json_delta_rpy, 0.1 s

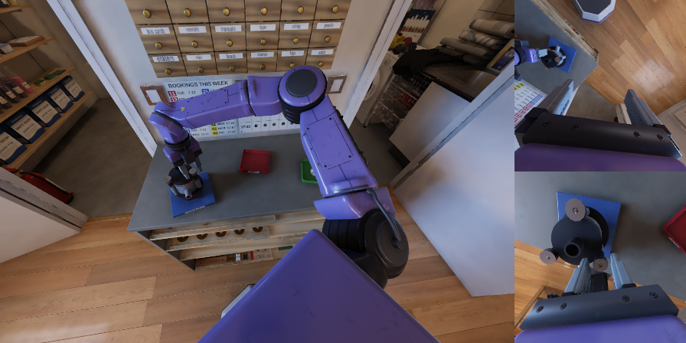R 554 -123 163, 0 0 -100, 3 -100 0, 38. L 540 171 484, 0 0 -100, 0 100 0, 94. Base. Head -40 50. Camera 109 -49 631, 49 -41 -77, -64 -77 0

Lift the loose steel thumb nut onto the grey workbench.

{"right": {"rotation": {"roll": 0.0, "pitch": 0.0, "yaw": -12.8}}}
